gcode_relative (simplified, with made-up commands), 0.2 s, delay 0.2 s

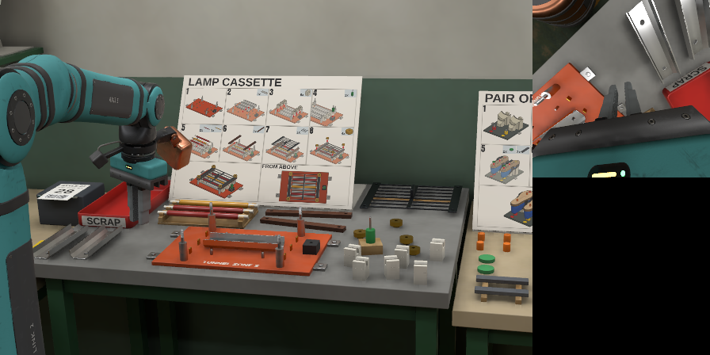R 573 225 65, 1 10 -99, 8 99 10, 14. Camera -598 -880 598, 79 54 -28, 55 -83 -4

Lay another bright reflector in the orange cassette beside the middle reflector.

G91 G1 X-5.2 Y11.8 Z-7.0 A0.0 B0.1 C4.5 S13.6
